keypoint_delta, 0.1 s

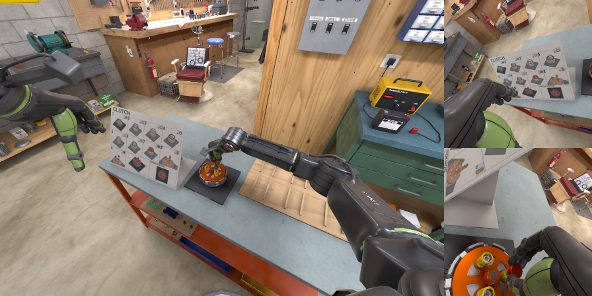R -27 543 509, -1 100 1, -50 -1 87, 13, tips 15 34 123, 24 60 125, 6 64 126, -10 40 60, -21 39 55. L -277 231 263, 1 100 0, 22 -1 -97, 96, tips 15 12 123, 21 -106 124, 4 -106 125, -13 -107 122, -28 -104 102. Base. Camera 657, 0 68 74, 100 0 0

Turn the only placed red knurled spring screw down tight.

R499499499485500507515501491t502515495i498491497m499488495r500501497l500500499 L500500499500500501500499501 B500500500
